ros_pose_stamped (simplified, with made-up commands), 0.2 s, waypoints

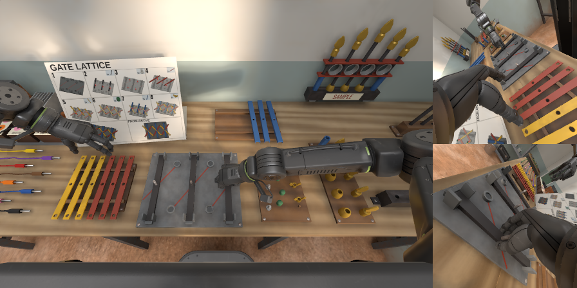R 364 -37 22, 18 -1 -98, 1 100 -1, 15, tips 12 25 105, 20 53 106, 5 53 105, -8 36 47, -18 35 42. L 414 362 148, 0 0 -100, 0 100 0, 81, tips 13 11 103, 20 -89 104, 5 -90 105, -8 -33 56, -18 -33 50. Base. Head 0 55. Camera 125 1 598, 57 0 -82, 0 -100 0
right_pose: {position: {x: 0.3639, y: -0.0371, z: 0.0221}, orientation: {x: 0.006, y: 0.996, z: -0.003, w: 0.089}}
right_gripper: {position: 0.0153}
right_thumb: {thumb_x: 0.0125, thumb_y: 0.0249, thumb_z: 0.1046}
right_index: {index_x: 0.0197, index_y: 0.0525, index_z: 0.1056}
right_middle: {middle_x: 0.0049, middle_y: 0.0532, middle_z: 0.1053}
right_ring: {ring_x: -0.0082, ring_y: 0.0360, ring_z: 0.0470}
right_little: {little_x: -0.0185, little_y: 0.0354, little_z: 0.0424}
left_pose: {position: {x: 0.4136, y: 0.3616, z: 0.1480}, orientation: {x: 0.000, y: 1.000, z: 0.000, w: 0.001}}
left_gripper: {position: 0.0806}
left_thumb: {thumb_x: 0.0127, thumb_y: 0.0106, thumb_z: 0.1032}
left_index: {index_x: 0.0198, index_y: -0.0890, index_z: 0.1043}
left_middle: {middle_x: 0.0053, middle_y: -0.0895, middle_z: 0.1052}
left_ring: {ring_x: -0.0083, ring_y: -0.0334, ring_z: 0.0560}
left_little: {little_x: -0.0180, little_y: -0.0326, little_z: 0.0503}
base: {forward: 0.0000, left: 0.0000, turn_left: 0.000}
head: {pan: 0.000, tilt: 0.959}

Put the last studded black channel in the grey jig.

right_pose: {position: {x: 0.3639, y: -0.0374, z: 0.0256}, orientation: {x: 0.006, y: 0.996, z: -0.004, w: 0.089}}
right_gripper: {position: 0.0016}
right_thumb: {thumb_x: 0.0125, thumb_y: 0.0259, thumb_z: 0.1046}
right_index: {index_x: 0.0207, index_y: 0.0525, index_z: 0.1056}
right_middle: {middle_x: 0.0049, middle_y: 0.0532, middle_z: 0.1063}
right_ring: {ring_x: -0.0083, ring_y: 0.0352, ring_z: 0.0477}
right_little: {little_x: -0.0182, little_y: 0.0354, little_z: 0.0422}
left_pose: {position: {x: 0.4139, y: 0.3616, z: 0.1479}, orientation: {x: 0.000, y: 1.000, z: 0.000, w: 0.000}}
left_thumb: {thumb_x: 0.0126, thumb_y: 0.0103, thumb_z: 0.1033}
left_index: {index_x: 0.0199, index_y: -0.0890, index_z: 0.1043}
left_ring: {ring_x: -0.0083, ring_y: -0.0332, ring_z: 0.0566}
left_little: {little_x: -0.0178, little_y: -0.0326, little_z: 0.0502}
